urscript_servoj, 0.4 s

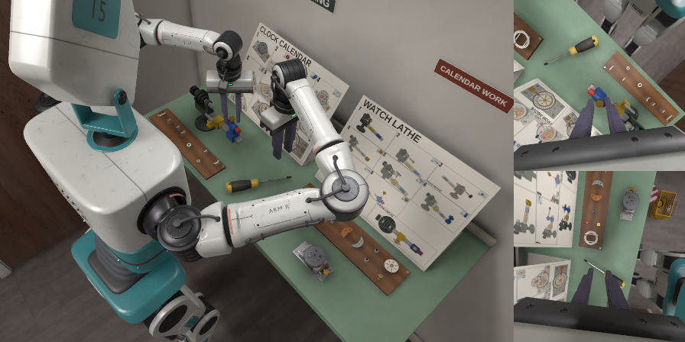R joints 102 39 -82 103 -78 102 -17, 433 -159 198, 0 0 -100, -99 11 0, 28. L joints 98 23 -87 94 -83 95 116, 457 70 149, 0 0 -100, -71 71 0, 26. Torso joints 391. Base. Camera -119 -585 1003, 44 42 -79, 70 -72 1
servoj([1.7723, 0.6730, -1.4390, 1.8024, -1.3567, 1.7834, -0.3031]) # right
rq_move(198) # right
servoj([1.7073, 0.4044, -1.5210, 1.6322, -1.4422, 1.6659, 2.0216]) # left
rq_move(202) # left
set_torso([0.391])
set_base([0.000, 0.000, 0.0000])

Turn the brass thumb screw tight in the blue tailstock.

servoj([1.7173, 0.4041, -1.5342, 1.6329, -1.4343, 1.6574, 2.4409]) # left
rq_move(254) # left
set_base([0.000, 0.000, -0.0001])
